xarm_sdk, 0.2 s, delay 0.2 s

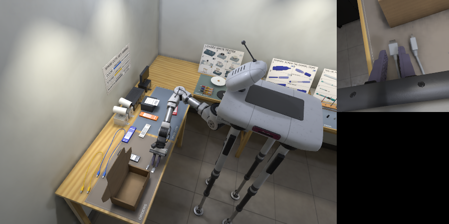R 506 375 42, -10 69 -72, 99 9 -5, 21. Base. Camera 148 1035 1276, 29 -65 -70, -89 -45 6
arm.set_servo_cartesian([506.0, 375.1, 41.7, -176.0, -44.0, 92.4])
arm.set_gripper_position(164)
base.move(0.0, 0.0, 0.0)

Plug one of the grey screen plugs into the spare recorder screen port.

arm.set_servo_cartesian([504.3, 390.4, 28.5, -173.7, -43.4, 91.0])
arm.set_gripper_position(209)
base.move(-0.1, 0.2, 0.0)
